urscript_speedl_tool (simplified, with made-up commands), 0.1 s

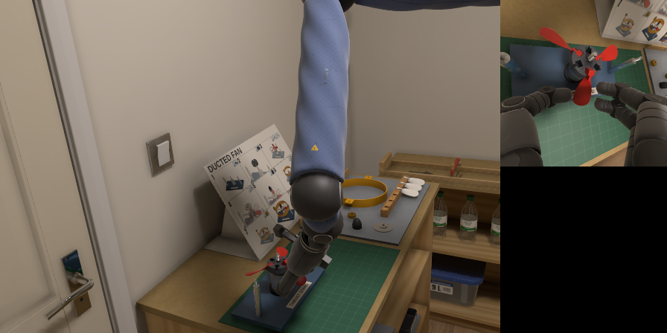R 48 632 945, -18 80 57, 63 -35 69, 37, tips 0 -30 158, 15 29 160, -15 29 160. Base. Camera 705, -3 35 94, 100 10 0

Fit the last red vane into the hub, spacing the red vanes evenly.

speedl(in_tool([-0.009, -0.008, 0.011, 0.11, 0.45, 0.06]), a=5)
rq_move(194)
set_thumb([0.000, 0.000, 0.000])
set_index([0.000, 0.000, 0.000])
set_middle([0.000, 0.000, 0.000])
set_base([0.000, 0.000, 0.00])
